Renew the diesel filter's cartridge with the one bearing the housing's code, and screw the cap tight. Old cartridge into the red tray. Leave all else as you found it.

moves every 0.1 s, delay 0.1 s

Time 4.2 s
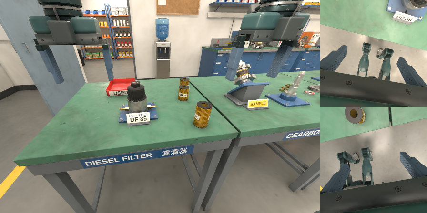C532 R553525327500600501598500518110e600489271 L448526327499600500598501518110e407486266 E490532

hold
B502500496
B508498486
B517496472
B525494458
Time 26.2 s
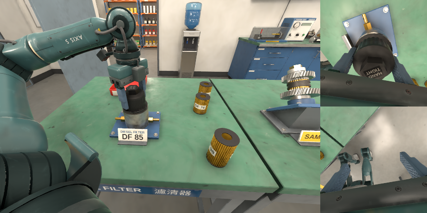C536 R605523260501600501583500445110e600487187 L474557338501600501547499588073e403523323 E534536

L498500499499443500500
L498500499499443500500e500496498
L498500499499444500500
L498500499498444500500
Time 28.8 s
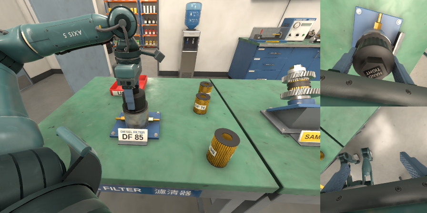C536 R605523260501600501583500445110e600487187 L474556338499600500496500400074e403517321 E534536

hold
L500500500500501500500
L500499499500516499500
L500499499500537499500
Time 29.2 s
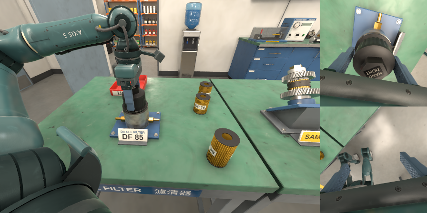C536 R605523260501600501583500445110e600487187 L474556338499600500487500401082e402517321 E534536

L500499500500551499500
L500500500500555500500e500502501
L500500500501555500500
L500500499501555500500
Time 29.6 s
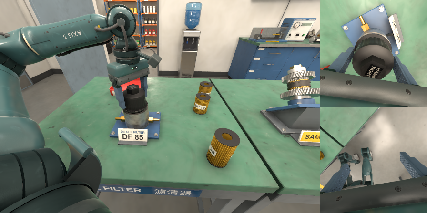C536 R605523260501600501583500445110e600487187 L474556338500600500428500431082e402518321 E534536

L499500500500556500500
L500500500500556500500e500502501
L500500500500555499500
L500500500500555499500
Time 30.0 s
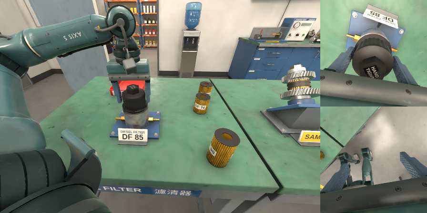C536 R605523260501600501583500445110e600487187 L474556338500600500400500506082e403520322 E534536

L500501501500556500500e500502501
L500500500501556500500
L500500500501555500500
L500501500500555500500
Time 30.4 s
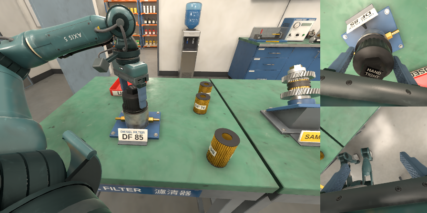C536 R605523260501600501583500445110e600487187 L474556338500600500436500577082e403521322 E534536

L500500500500556500500e499501500
L500500500500556500500
L500500500500555500500
L500501500500555500500
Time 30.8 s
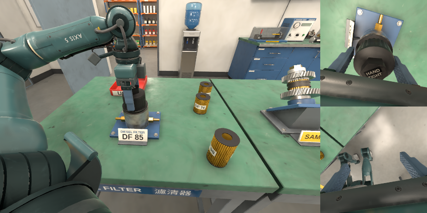C536 R605523260501600501583500445110e600487187 L474556338500600500513500599082e403522323 E534536

L500500500500555499500e498501499
L500500500500556499500
L500500500500556500500
L500501500500554500500
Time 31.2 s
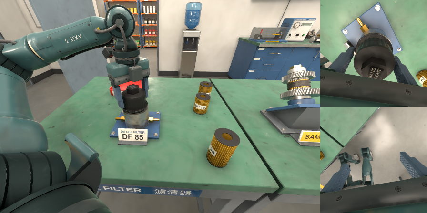C536 R605523260501600501583500445110e600487187 L474556338501600500581500558082e403523323 E534536

L500500500500539500500
L500500500500517500500
L500500500500504500500
hold
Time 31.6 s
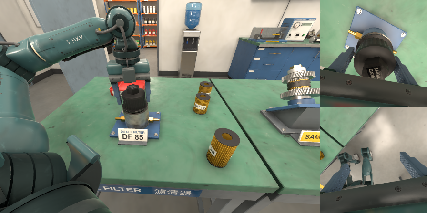C536 R605523260501600501583500445110e600487187 L474557338500600499599500517082e403524324 E534536

L500500500500500500481
hold
hold
hold
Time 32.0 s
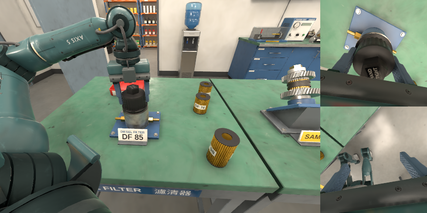C536 R605523260501600501583500445110e600487187 L474557338500600499599500516074e403524324 E534536

L499500500500499500500
L499500500500483500500
L499500500500461500500e499497498
L499500500500448501500
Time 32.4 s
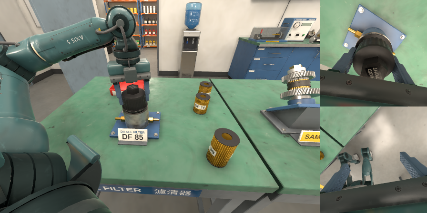C536 R605523260501600501583500445110e600487187 L474557338500600500595500533073e403524324 E534536

L499500499500444501500
L498500499500444501500e499496498
L498500499499444501500
L498500499499444501500
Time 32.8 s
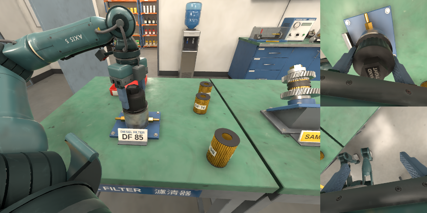C536 R605523260501600501583500445110e600487187 L474557338501600500542499591073e403523323 E534536

L498500499499444501500
L498500499499444500500e498496497
L498500499499444500500
L498500499498444500500
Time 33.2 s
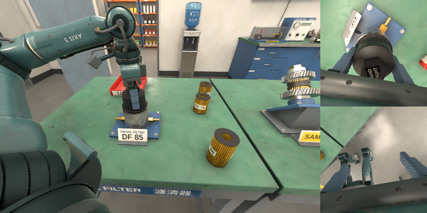C536 R605523260501600501583500445110e600487187 L474556338500600501462499593073e402522322 E534536

L498500499498444500500
L498500498498444500500e499497498
L499500498498444500500
L499500498498444499500
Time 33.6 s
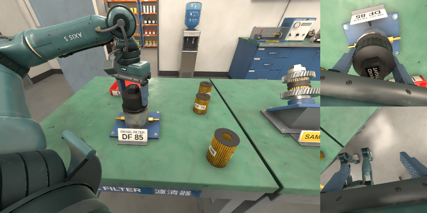C536 R605523260501600501583500445110e600487187 L474556338499600501407499536073e403520322 E534536

L499500498499443499500
L499499498499444499500e498497497
L499499498499444499500
L499499498499444499500
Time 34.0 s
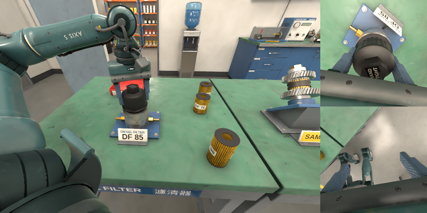C536 R605523260501600501583500445110e600487187 L474556338499600501410499456073e403519322 E534536

L499498498500444499500e498496497
L499498499500444499500
L499497499500445500500
L500498499500460500500
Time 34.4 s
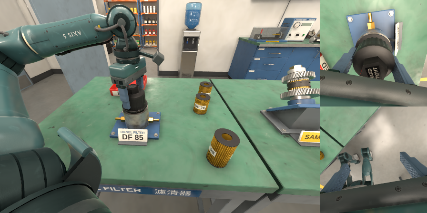C536 R605523260501600501583500445110e600487187 L474556338500600500471500404073e402518321 E534536

L500499499499482500500
hold
hold
L500489500
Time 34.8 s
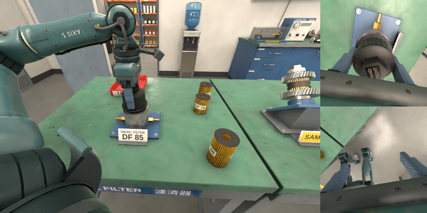C536 R605524260501600501583500445110e600487187 L474556338500600500496500400073e402517321 E534536

L500478500e503488497
L500469500
L501466502500503500500
L505471511500515500500
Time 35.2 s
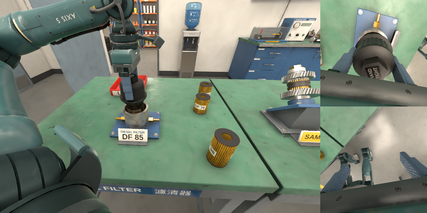C536 R605523260501600501583500445110e600487187 L474546338500600500496500400073e403513320 E534536

L510480520501530500500
L515496527501542500500
L517509531501548500500e519498512
L517516533500551500500e519500512
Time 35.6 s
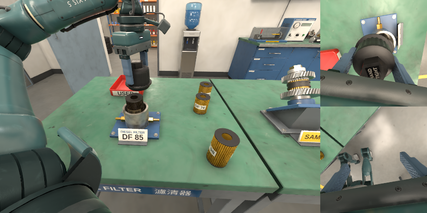C536 R605523260501600501583500445110e600487187 L478540347500600500450500413073e410509323 E534536

L517516533501552500500
L517516533501552499500
L518516533501552499500
L518517534501552499500
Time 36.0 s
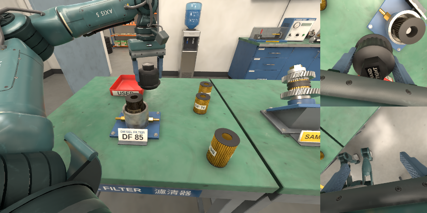C536 R605523260501600501583500445110e600487187 L485546361500600500404500472073e419510328 E534536

L517517533501551499500e524505512
L515522529501546499500e521506510
L512529524501538500500
L507533514501523500500
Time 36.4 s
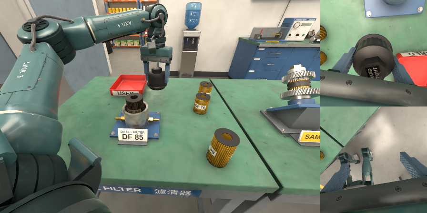C536 R605523260501600501583500445110e600487187 L492555374500600500409500541073e429512334 E534536

L503533505500510499500
L500533501
L500532500500500500500
L500528500
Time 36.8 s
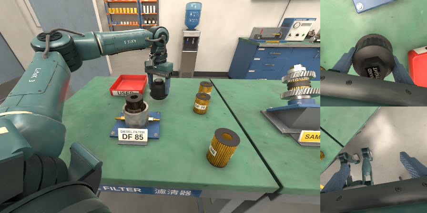C536 R605523260501600501583500445110e600487187 L494570376500600500416500554073e430518336 E534536

L500522499
L499512499
L500503500
hold
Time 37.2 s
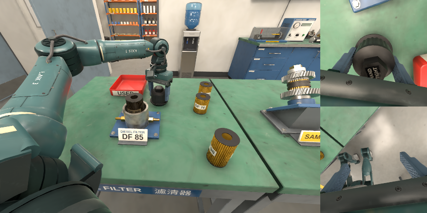C536 R605523260501600501583500445110e600487187 L494576376500600501416500554073e430522337 E534536

hold
L500500500
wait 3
L500500500500500500513
hold
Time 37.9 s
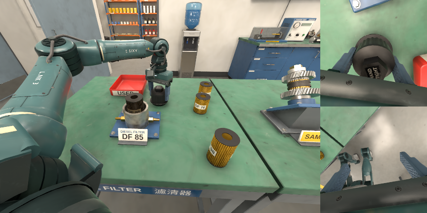C536 R605523260501600501583500445110e600487187 L494576376500600500415500553074e430522337 E534536

hold
L500500500
L500496500
L500487500
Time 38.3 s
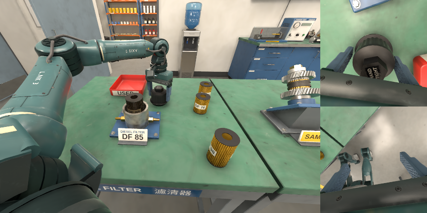C536 R605523260501600501583500445110e600487187 L494576376500600500415500553086e430522337 E534536

L500475500
L499463500500501500500
L497458495500508500500
L492462484500523500500
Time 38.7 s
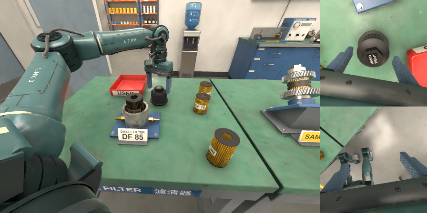C536 R605523260501600501583500445110e600487187 L493564376500600500416500555086e430519336 E534536

L486471473500538500500
L482480466500548500500e474499490
L480487463500553500500e472502489
L480489462500554500500e472505489
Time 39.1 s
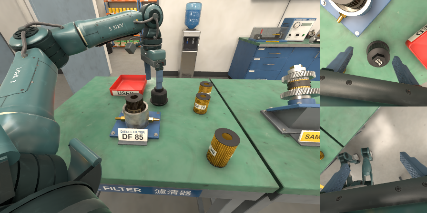C536 R605523260501600501583500445110e600487187 L487553364500600500461500592086e423516333 E534536

L480490462500554500500e475508490
L480490462500554500500e477506489
L480492463500553500500
L481498465499550500500
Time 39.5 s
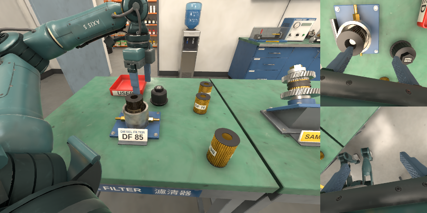C536 R605523260501600501583500445110e600487187 L479548348500600501539499592086e412519328 E534536

L485507471499541501500
L492519483499525501500
L497525493499510500500
L499525498
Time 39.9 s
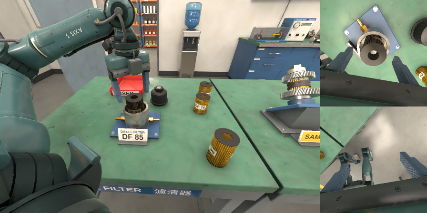C536 R605523260501600501583500445110e600487187 L474553338500600500578500562086e405524325 E534536

L499519499
L500510500500500500500
hold
hold
